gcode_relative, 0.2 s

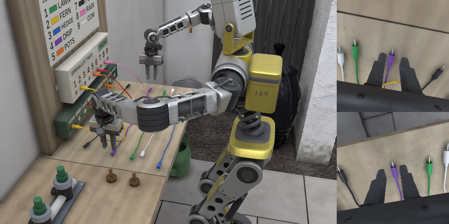R 473 -290 63, -1 9 -100, -100 -6 0, 25. L 449 291 64, 0 -8 -100, 100 0 0, 25. Base. Camera -68 1314 909, 23 -82 -53, -96 -27 0

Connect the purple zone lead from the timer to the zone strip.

T1 G91 G1 X0.6 Y5.5 Z-16.0 A0.2 B0.0 C-0.3 S24.7
T2 G91 G1 X1.3 Y-5.1 Z-15.8 A-0.2 B0.1 C0.2 S24.7
